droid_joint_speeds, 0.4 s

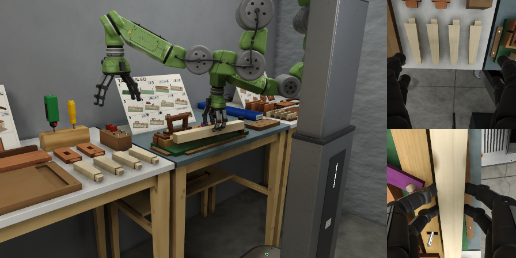R joints -52 -18 54 73 127 135 8, 332 103 80, 7 1 -100, -99 13 -7, 31, tips 19 -24 146, 18 23 146, -18 23 146, -18 -24 146. L joints 45 2 81 34 73 -163 118, 410 528 243, 0 0 -100, 0 -100 0, 126, tips 18 74 147, 18 -74 147, -18 -74 147, -18 74 147. Torso joints 812. Base. Camera -543 1061 436, 70 -66 -27, -69 -73 1

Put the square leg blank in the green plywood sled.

[0.00, 0.01, -0.05, 0.00, 0.04, -0.05, 0.04, 0.87, 0.000, 0.000, 0.000, 0.000, 0.000, 0.000, 0.000, 0.000, 0.000, 0.000, 0.000, 0.000, 0.00, 0.00, 0.00, 0.00, 0.00, 0.00, 0.00, 0.00, 0.000, 0.000, 0.000, 0.000, 0.000, 0.000, 0.000, 0.000, 0.000, 0.000, 0.000, 0.000, 0.000, 0.000, 0.000, 0.000]
